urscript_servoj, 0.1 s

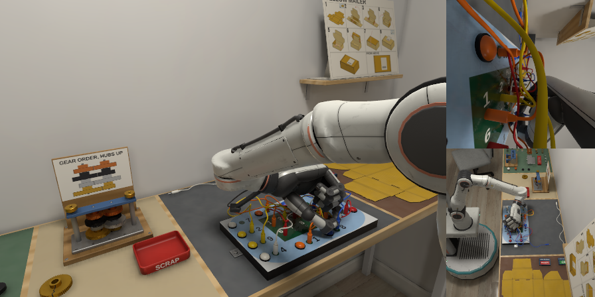R joints -4 16 103 -102 126 21, 445 -183 42, -74 -38 -56, 38 -92 12, 0, tips 23 53 154, 26 77 156, 9 63 95, -14 59 84, -30 57 76. Torso joints 296. Base. Camera 90 313 419, 84 -44 -31, -48 -88 -3
servoj([-0.0654, 0.2783, 1.7981, -1.7751, 2.1918, 0.3673])
rq_move(255)
set_thumb([0.023, 0.053, 0.154])
set_index([0.026, 0.077, 0.156])
set_middle([0.009, 0.063, 0.095])
set_ring([-0.014, 0.059, 0.084])
set_little([-0.030, 0.057, 0.076])
set_torso([0.296])
set_base([0.000, 0.000, 0.0000])

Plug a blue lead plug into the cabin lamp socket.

servoj([-0.0649, 0.2644, 1.8037, -1.7767, 2.1923, 0.3666])
rq_move(248)
set_thumb([0.024, 0.049, 0.154])
set_index([0.025, 0.086, 0.156])
set_middle([0.008, 0.062, 0.105])
set_ring([-0.014, 0.057, 0.092])
set_little([-0.030, 0.056, 0.083])
